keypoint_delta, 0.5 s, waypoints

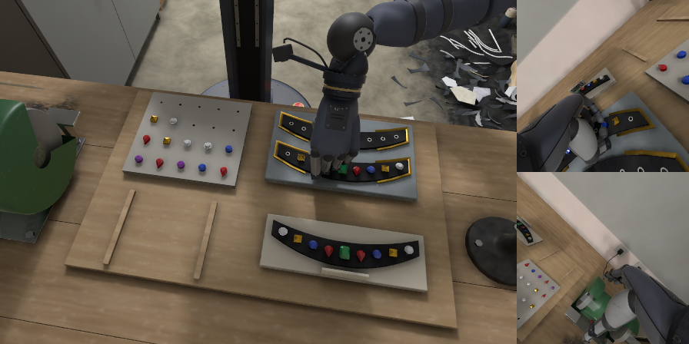R -326 241 413, 0 100 0, 0 0 -100, 96, tips 15 -12 123, 21 106 124, 4 106 125, -13 107 122, -28 104 102. L 103 554 330, -1 100 -5, 17 5 98, 2, tips 17 -34 105, 18 -58 107, 7 -45 64, -10 -43 57, -22 -42 52. Camera 585, 0 87 50, 100 0 0

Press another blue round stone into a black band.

R500501497500500501500500501 L499502498501499500503500508t501493497i501506497m500500500r500500500l500500500
